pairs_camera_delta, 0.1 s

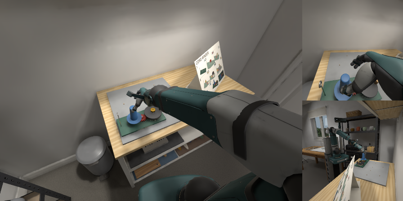R -77 16 624, -52 56 64, 13 -69 71, 71, tips 15 4 125, 24 89 126, 6 90 125. Base. Camera 630, 0 -71 -71

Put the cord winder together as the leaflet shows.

position x=-4 y=-35 z=-27 rotation rx=+0.4 ry=-0.2 rz=-0.9 thumb thumb_x=+0 thumb_y=+0 thumb_z=+0 index index_x=+0 index_y=+0 index_z=+0 middle middle_x=+0 middle_y=+0 middle_z=+0 | base forward=+0 left=+0 turn_left=+0.0
